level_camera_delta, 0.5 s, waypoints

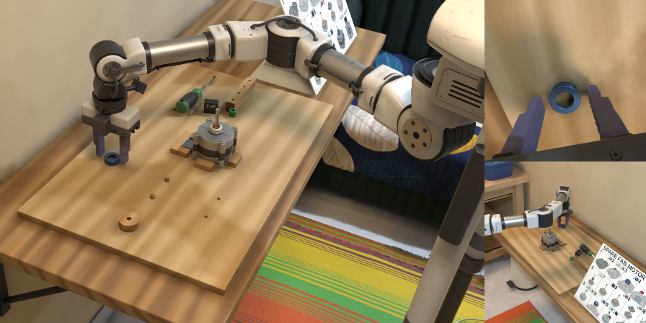R -199 860 1128, 0 100 0, 92 0 -39, 48. Base. Camera 898, 6 60 80, 100 -9 0

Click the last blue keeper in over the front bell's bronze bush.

R500506500500499500460 B500500500
